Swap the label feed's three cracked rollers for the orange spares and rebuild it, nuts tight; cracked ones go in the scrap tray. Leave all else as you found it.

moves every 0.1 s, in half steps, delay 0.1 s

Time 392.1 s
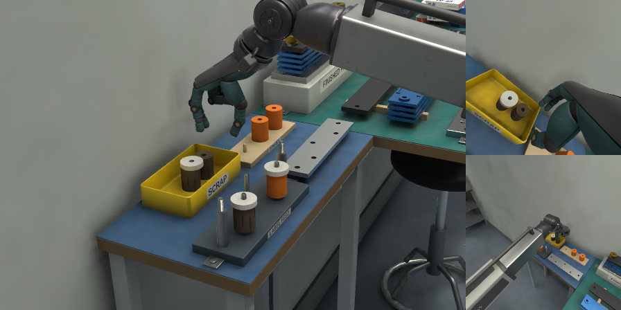C526 R492617523500600500412500548046t514517622i524578623m506578623r491531578l482532569e541573503

R559498581
R557502575
R546508561
R530516540
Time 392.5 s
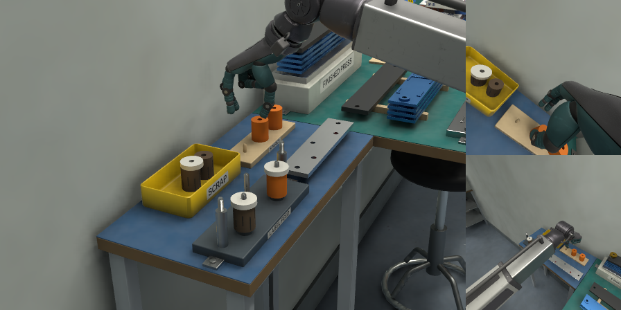C526 R505618541499600500412500548046t514517622i524578623m506578623r491531578l482532570e551573516

R517518522
R505512509
R500506503
hold
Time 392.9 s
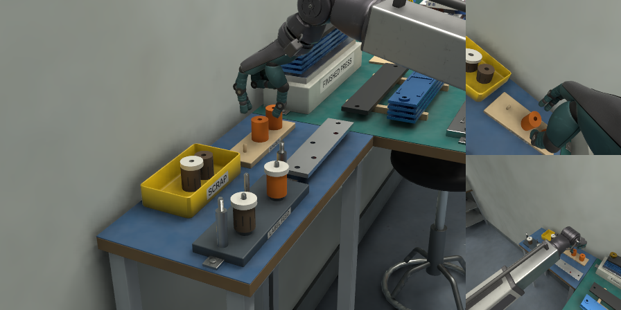C526 R507621544500600500413500548046t514517622i524578623m506578623r491531578l482532570e553576519

hold
R501500501
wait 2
R499514501
R497526500
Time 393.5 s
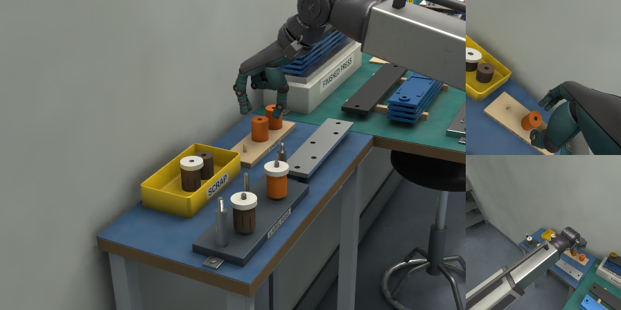C526 R507621544500600500413500549046t514517622i524578623m506578623r491531578l482532570e553577518

R497526500
R500520500
R501514501
R501508501
